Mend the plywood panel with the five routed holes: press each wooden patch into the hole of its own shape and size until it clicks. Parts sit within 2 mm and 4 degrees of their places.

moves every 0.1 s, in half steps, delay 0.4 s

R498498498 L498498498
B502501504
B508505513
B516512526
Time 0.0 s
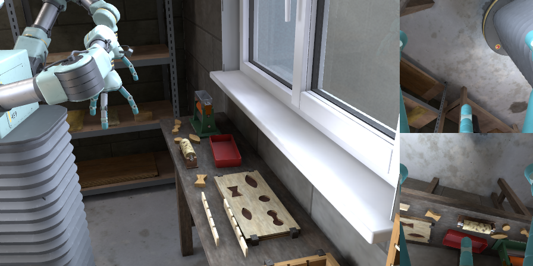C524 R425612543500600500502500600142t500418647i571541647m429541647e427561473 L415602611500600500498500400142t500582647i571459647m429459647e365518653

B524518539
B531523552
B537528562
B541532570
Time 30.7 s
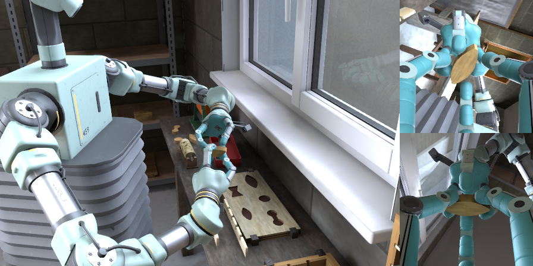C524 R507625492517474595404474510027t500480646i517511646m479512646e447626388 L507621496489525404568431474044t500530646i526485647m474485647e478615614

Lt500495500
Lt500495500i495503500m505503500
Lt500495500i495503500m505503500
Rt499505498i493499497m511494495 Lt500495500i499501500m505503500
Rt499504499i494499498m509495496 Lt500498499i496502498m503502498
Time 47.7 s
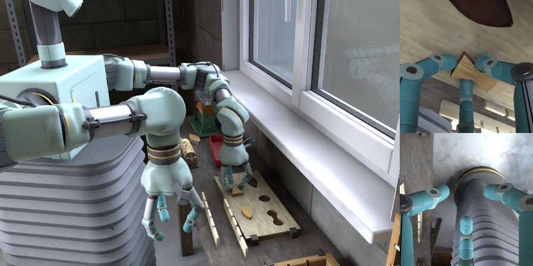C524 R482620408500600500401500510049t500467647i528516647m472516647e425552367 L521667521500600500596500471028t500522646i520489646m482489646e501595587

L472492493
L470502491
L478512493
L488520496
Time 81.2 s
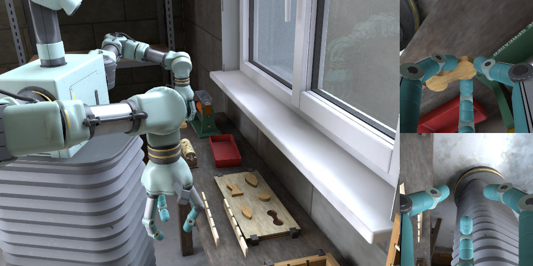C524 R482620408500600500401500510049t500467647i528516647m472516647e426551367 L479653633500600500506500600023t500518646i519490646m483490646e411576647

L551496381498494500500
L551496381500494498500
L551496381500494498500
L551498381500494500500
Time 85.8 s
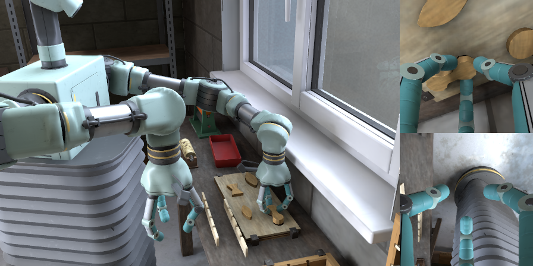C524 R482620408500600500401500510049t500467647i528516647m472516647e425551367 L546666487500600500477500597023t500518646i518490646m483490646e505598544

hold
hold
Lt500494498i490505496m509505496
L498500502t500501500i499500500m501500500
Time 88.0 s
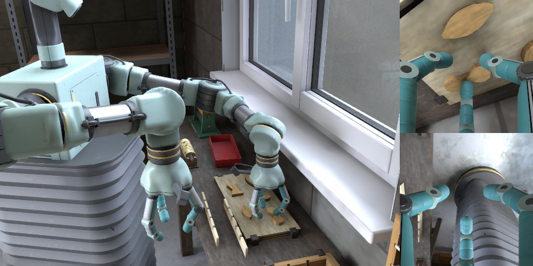C524 R482620408500600500401500510049t500467647i528516647m472516647e425551367 L541665482501600499477501597039t500527646i524486646m476487645e505599543

hold
L492518506t500506500i504497500m492494505
L492502506t500514500i512493500m483488504
L488482504t500521500i518489500m472481503
L472464501t500520500i518490500m466478501
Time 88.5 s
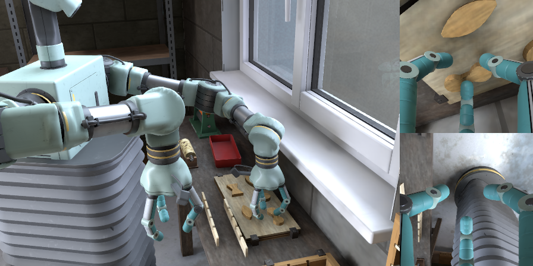C524 R482620408500600500401500510049t500467647i528516647m472516647e425551367 L542666482503600499477502597038t500527646i524486646m478488644e505599543

L450448493m469480498
L422434486m495498499
L406430482m507505500
L410430482502500502500m511508501
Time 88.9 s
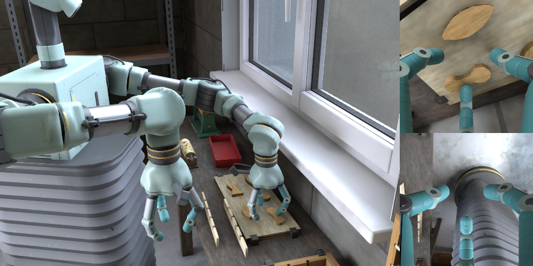C524 R482620408500600500401500510049t500467647i528516647m472516647e425551367 L541664482501600499477501597072t500544646i537479647m461477648e505599544

L424440486
L446452489
L460466493
L478478497
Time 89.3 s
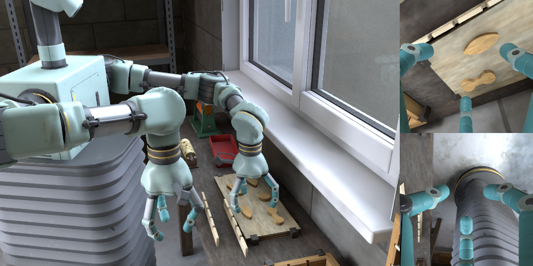C524 R482620408500600500401500510049t500467647i528516647m472516647e425551367 L527653479501600500477501597093t500553646i545474647m450470646e506593547

hold
hold
hold
hold
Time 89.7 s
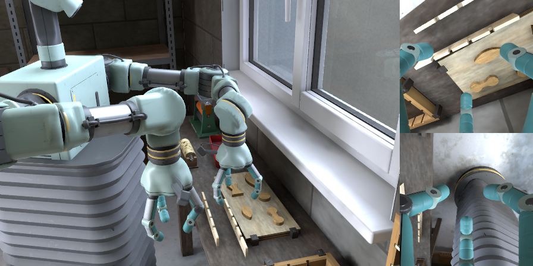C524 R482620408500600500401500510049t500467647i528516647m472516647e425551367 L518645477500600501477499597090t500553646i546474647m454473647e507588546

hold
hold
hold
hold
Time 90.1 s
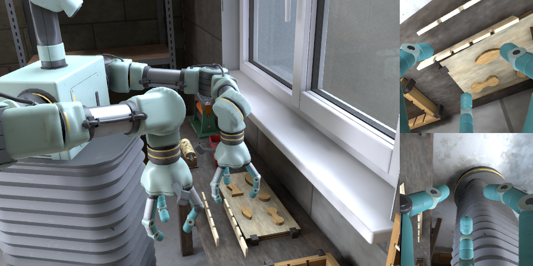C524 R482620408500600500401500510049t500467647i528516647m472516647e425551367 L517645477500600501477499597090t500553646i546474647m454473647e507588546

L498498502
hold
hold
hold
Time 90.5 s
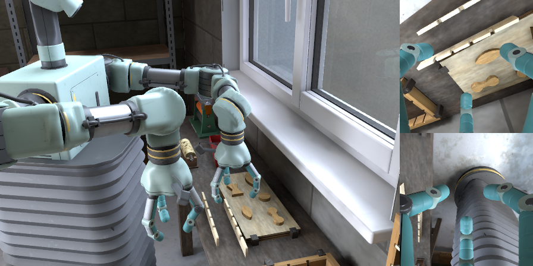C524 R482620408500600500401500510049t500467647i528516647m472516647e425551367 L517645477500600501477499597090t500553646i546474647m454473647e507588546

done
